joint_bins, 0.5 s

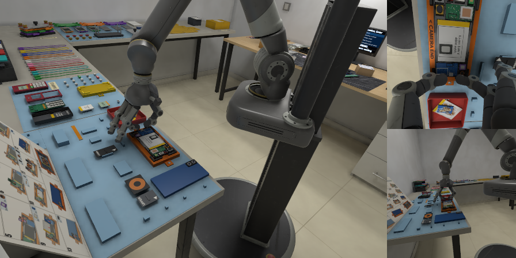R joints -19 26 13 122 -11 36 -38, 441 250 36, -1 9 -100, 49 87 7, 16, tips 0 -21 158, 30 102 173, 0 19 161, -30 103 173. Torso joints 703. Base. Camera 47 863 534, 25 -79 -56, -92 -37 10

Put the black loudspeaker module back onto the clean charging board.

95 110 120 146 112 129 170 40 128 128 128 128 138 120 128 128 128 128 138 120 128 128 128 128
